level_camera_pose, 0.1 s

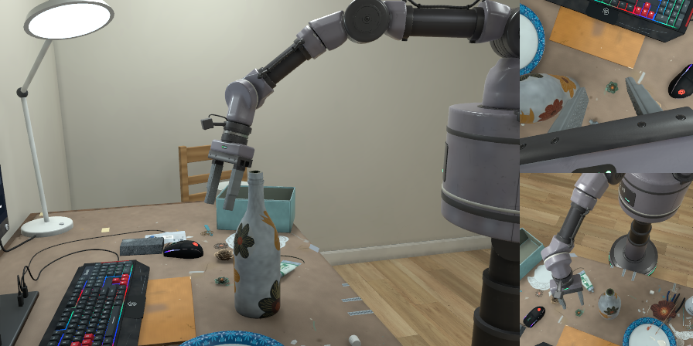R -100 321 1061, -25 94 -23, -68 0 73, 61. Camera 532, 0 23 97, 100 1 0
R475580515475594477432500573061

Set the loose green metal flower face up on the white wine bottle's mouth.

R475585515
